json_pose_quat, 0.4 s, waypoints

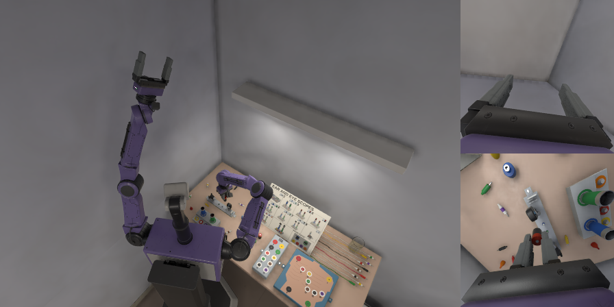R 517 -89 129, 0 -1 -100, -72 69 -1, 20. L 341 89 1160, 36 -32 87, 69 -54 -48, 94. Base. Camera -432 -293 1577, 67 12 -73, 16 -99 -1
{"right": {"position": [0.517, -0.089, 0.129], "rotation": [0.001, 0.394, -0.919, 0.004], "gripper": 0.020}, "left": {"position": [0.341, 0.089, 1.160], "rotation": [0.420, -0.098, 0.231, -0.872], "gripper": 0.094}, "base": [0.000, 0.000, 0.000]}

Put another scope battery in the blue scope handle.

{"right": {"position": [0.443, 0.017, 0.157], "rotation": [0.002, 0.394, -0.919, 0.002], "gripper": 0.000}, "left": {"position": [0.340, 0.089, 1.160]}}
